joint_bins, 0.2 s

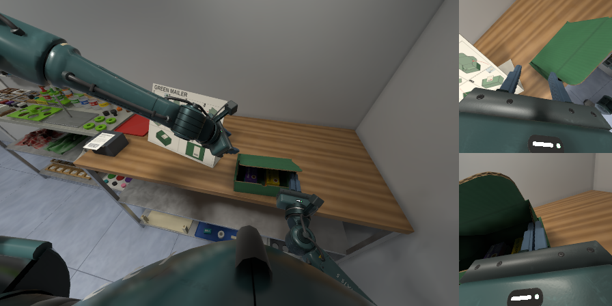R joints -7 25 -35 113 -72 -46 92, 472 -183 104, 99 -11 0, -11 -99 -7, 2. L joints 123 27 -135 118 48 -31 53, 504 44 220, 58 -39 -71, -79 -48 -38, 56. Torso joints 441. Base. Head 6 44. Camera 110 9 553, 72 8 -69, 10 -99 0

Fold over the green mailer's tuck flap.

128 128 128 127 127 128 129 0 143 103 126 111 201 129 76 161 129 128 128 128 128 128
